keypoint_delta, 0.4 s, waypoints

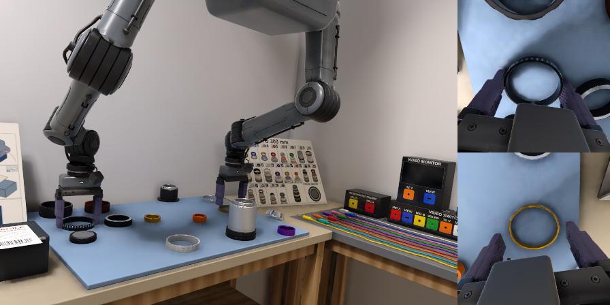R 34 286 1236, 0 100 0, 75 0 67, 94. L -371 307 928, 0 100 0, 81 0 59, 82. Base. Camera 334, 1 10 100, 100 -9 0

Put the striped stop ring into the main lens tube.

R500500500 L530442504480501502518500497 B500500500
